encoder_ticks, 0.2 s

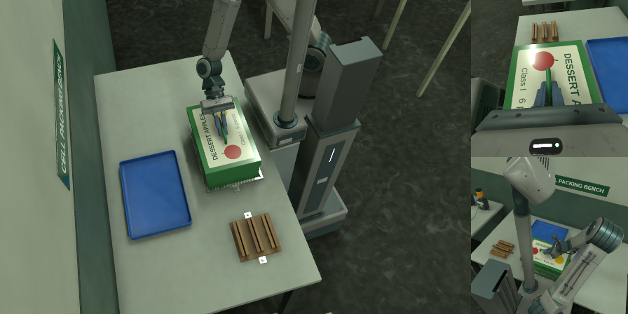R joints -52 34 38 130 52 35 42, -68 387 143, -73 5 -68, 6 100 0, 9. Torso joints 556. Base. Camera -846 624 1205, 52 -19 -83, -34 -94 0
1455,2429,2482,3527,2642,2446,2528,9,556,0,0,2048

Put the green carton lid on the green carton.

1452,2441,2485,3530,2649,2431,2518,0,556,0,0,2048
